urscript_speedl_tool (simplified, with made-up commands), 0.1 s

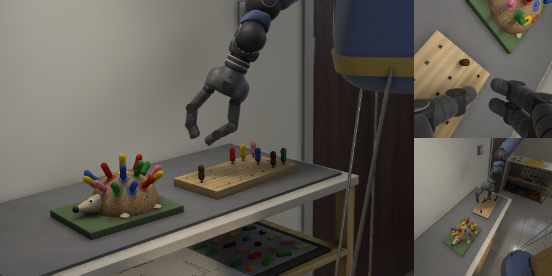R -22 415 1665, -46 88 -8, -88 -44 20, 18, tips 0 -20 176, 15 20 179, -15 19 178. Base. Camera 1357, -1 25 97, 100 3 0

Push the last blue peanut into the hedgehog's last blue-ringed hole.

speedl(in_tool([-0.120, -0.122, -0.060, 0.27, -0.36, -0.42]), a=5)
rq_move(226)
set_thumb([0.000, 0.000, 0.000])
set_index([0.000, 0.000, 0.000])
set_middle([0.000, 0.000, 0.000])
set_base([0.000, 0.000, 0.00])
